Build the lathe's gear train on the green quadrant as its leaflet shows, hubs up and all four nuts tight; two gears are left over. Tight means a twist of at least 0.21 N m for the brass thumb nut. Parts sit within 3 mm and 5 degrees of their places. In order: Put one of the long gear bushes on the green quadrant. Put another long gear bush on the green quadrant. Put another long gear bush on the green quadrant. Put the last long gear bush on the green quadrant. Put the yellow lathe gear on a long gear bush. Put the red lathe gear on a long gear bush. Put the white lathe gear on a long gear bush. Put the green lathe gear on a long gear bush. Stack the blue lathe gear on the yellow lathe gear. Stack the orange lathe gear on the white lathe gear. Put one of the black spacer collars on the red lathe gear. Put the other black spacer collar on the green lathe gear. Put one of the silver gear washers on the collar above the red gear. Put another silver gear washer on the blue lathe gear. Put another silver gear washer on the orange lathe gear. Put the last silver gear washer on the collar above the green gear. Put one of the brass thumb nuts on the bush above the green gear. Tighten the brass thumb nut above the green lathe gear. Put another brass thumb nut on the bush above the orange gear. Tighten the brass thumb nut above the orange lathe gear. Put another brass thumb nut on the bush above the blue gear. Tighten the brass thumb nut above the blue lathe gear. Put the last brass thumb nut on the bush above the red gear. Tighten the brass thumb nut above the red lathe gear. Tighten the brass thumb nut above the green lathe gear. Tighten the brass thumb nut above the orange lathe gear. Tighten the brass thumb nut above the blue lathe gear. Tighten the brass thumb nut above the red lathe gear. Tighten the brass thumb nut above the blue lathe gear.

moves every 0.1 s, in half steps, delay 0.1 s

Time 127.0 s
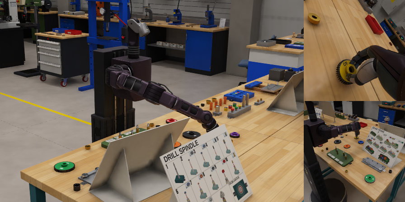C516 R588687696500600500600500494021t513522604i520556605m505555605r492533551l482533546e504615690

R498490504
R498476502r499501498l500501498
R498462502
R492446502
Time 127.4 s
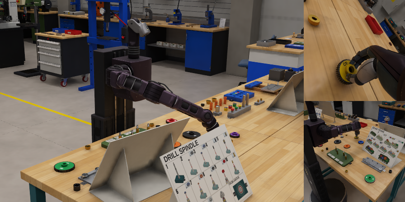C516 R588684696499600500600501494021t513522604i520556605m505555605r492534548l482534544e504613690

R482428501
R462420498t501517495r500501500l500501500e461432472
R436424495500502500500
R414438492
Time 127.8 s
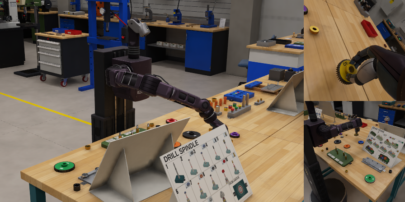C516 R582671695500600500600500494021t513522604i520556605m505555605r491534548l482535543e499604686

R400456491
R394470491
R390476491r500501499
R396480491
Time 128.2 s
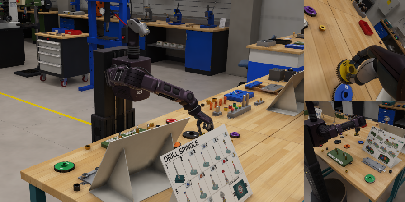C516 R562663693500600500600500493021t513522604i520556605m505555605r492535548l482535543e482593677

R406482493
R424484494
R444488497
R466492500
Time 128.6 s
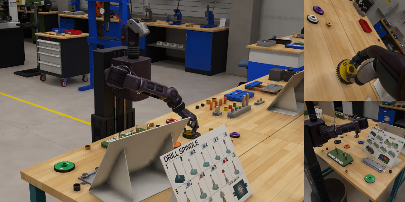C516 R545659691500600500600500493021t513522604i520556605m505555605r492536547l482535543e463591673

R484496501
R496498502
hold
hold
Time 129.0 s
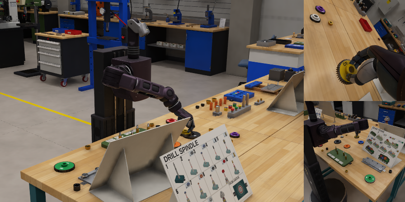C516 R542659691500600500600500493021t513522604i520556605m505555605r492536547l482535543e459591672

hold
B499500500
B494501500
B483504501
B470506501
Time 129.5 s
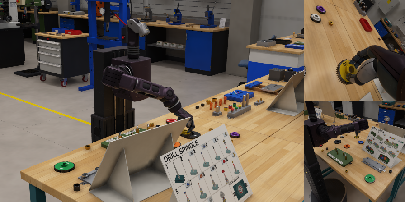C516 R541659691499600500600501493021t513522604i520556605m505555605r492536547l482535543e458591673

B457509501
B448510501
B441512502
B437513502
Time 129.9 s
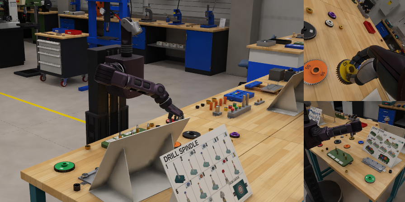C516 R529658707500600500600500493021t513522604i520556605m505555605r492536547l482535543e448591686

B435513502
B436513502
B439512502
B447511501
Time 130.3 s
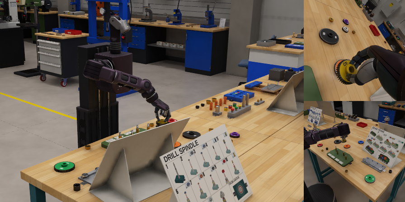C516 R512659729500600500600500494021t513522604i520556605m505555605r492536547l482535543e432591707

B456509501
B466507501
B477504501
hold
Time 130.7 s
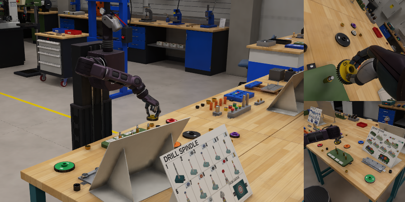C516 R500658744500600500600500494021t513522604i520556605m505555605r492536547l482535543e418591724

hold
hold
hold
hold
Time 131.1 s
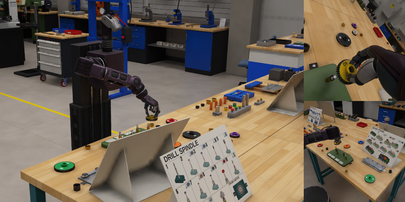C516 R501659743499600500600501494021t513522604i520556605m505555605r492536547l482535543e418591724

hold
hold
hold
R486496499
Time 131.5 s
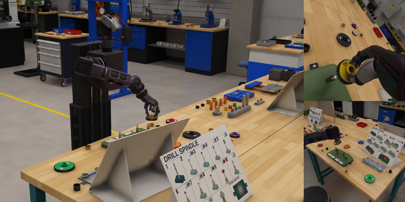C516 R501659744500600500600500494021t513522604i520556605m505555605r492536547l482535543e418591724

R470496499
R448496493
R434498491
R430504491e420528498
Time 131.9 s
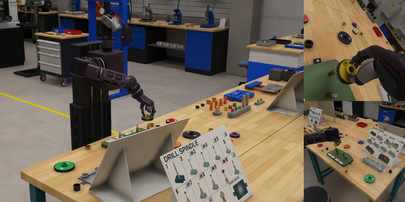C516 R492658742500600500600500494021t513522604i520556605m505555605r492536547l482535543e408593723

R436512491500502500500e426536500
R458520494
R482524499
R496516502
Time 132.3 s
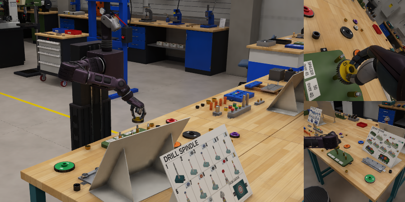C516 R482662740500600500600500493021t513522604i520556605m505555605r492536547l482535543e398598723

Rt503517495r500501500
R500498502
hold
hold
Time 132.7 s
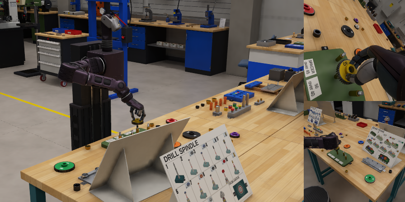C516 R482663740500600500600500493021t514522604i520556605m505555605r492536547l482535543e398599723

hold
R500502502
R500506502
R500506502t501518495
R500506502
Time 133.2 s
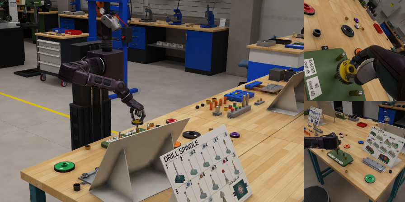C516 R482664740500600500600500493021t514522604i520556605m505554605r492536547l482535543e398599723

R500508502
R500510502
R500510502
R500510502
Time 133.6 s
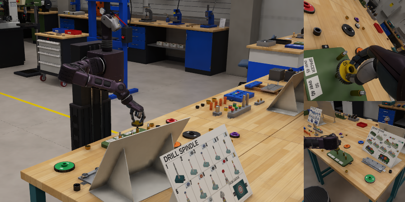C516 R482666740500600500600500493021t514522604i520556605m505555605r492536547l482535543e398600723

R500510504
R500510504
R500508502t500517494
R500508502
